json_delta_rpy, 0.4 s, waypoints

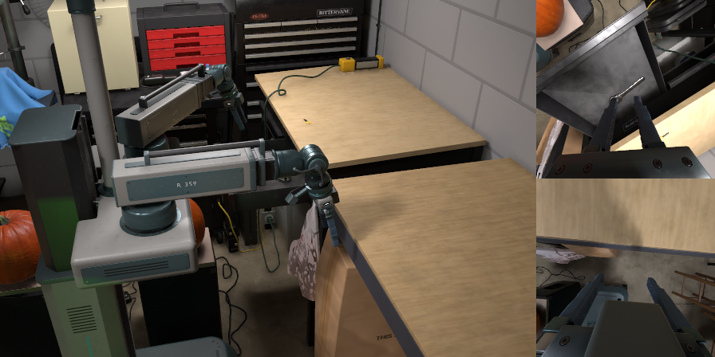R 520 -170 226, 24 0 -97, 0 -100 0, 80. L 411 589 235, 34 12 -93, 40 88 26, 30. Camera 114 -1273 1073, 18 85 -50, 98 -22 -1

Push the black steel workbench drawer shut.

{"right": {"position": {"x": -0.2, "y": 0.0, "z": -0.1}}, "left": {"position": {"x": -125.3, "y": -19.2, "z": 17.9}, "rotation": {"roll": -18.2, "pitch": -8.9, "yaw": 21.4}}}
